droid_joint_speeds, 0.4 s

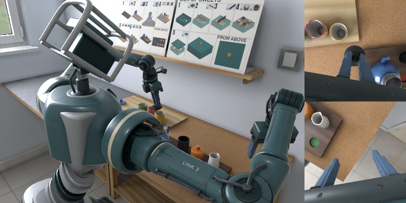R joints 73 94 -51 104 -75 98 -31, 363 -469 187, 19 18 -97, 70 -72 1, 72. L joints 120 30 -107 107 -77 73 54, 457 73 166, 25 -9 -96, -34 -94 1, 16. Torso joints 266. Base. Camera -332 -639 631, 67 63 -40, 69 -72 1

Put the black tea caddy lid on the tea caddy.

[0.00, 0.00, 0.00, 0.00, 0.00, 0.00, 0.00, 0.34, -0.06, -0.37, 0.13, -0.20, 0.05, -0.01, -0.08, 0.92, 0.000, 0.000, 0.000, 0.000]
